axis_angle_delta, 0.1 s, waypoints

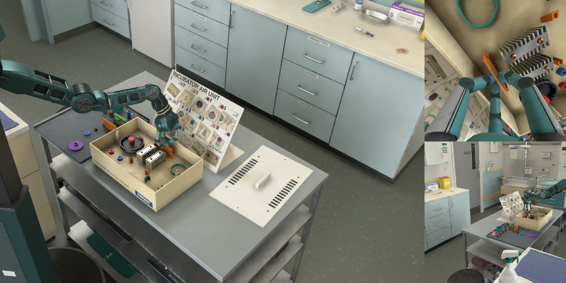R 317 -521 101, -7 9 -99, 11 99 8, 2, tips 0 -7 152, 11 6 153, -7 4 151. Base. Camera -1070 -787 1308, 76 4 -65, 9 -100 4

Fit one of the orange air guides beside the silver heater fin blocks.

position: 0.0 0.0 0.0; rotation: -0.85 0.33 0.40 0.1; gripper: 0.7; thumb: 0.0 -0.3 0.0; index: 0.2 0.1 0.0; middle: -0.2 0.1 0.0
base: 0.0 0.0 0.0
